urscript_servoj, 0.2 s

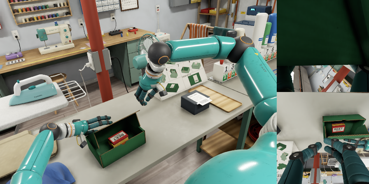R joints 131 64 -75 111 92 -89 -16, 522 -107 258, 41 1 -91, -4 100 0, 4, tips 0 -11 146, 12 10 146, -12 10 146. L joints 89 49 -54 61 133 -56 -110, 671 50 108, 14 -89 -44, 57 44 -70, 100, tips 0 59 145, 12 -58 146, -12 -58 146. Torso joints 397. Base. Camera -39 253 674, 75 -44 -49, -55 -83 -9
servoj([2.2823, 1.1209, -1.3107, 1.9295, 1.6089, -1.5530, -0.2821]) # right
rq_move(246) # right
set_thumb([0.000, -0.011, 0.146]) # right
set_index([0.012, 0.010, 0.146]) # right
set_middle([-0.012, 0.010, 0.146]) # right
servoj([1.5458, 0.8537, -0.9496, 1.0691, 2.3177, -0.9854, -1.9252]) # left
rq_move(52) # left
set_thumb([0.000, 0.059, 0.145]) # left
set_index([0.012, -0.058, 0.146]) # left
set_middle([-0.012, -0.058, 0.146]) # left
set_torso([0.397])
set_base([0.000, 0.000, 0.0000])

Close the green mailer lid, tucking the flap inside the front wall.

servoj([2.3097, 0.9697, -1.3077, 1.7373, 1.6476, -1.5994, -0.3186]) # right
set_thumb([0.000, -0.012, 0.146]) # right
set_index([0.012, 0.010, 0.147]) # right
set_middle([-0.012, 0.010, 0.147]) # right
servoj([1.5460, 0.8543, -0.9503, 1.0711, 2.3153, -0.9831, -1.9264]) # left
rq_move(54) # left
set_thumb([0.000, 0.059, 0.146]) # left
set_index([0.012, -0.056, 0.147]) # left
set_middle([-0.012, -0.058, 0.147]) # left
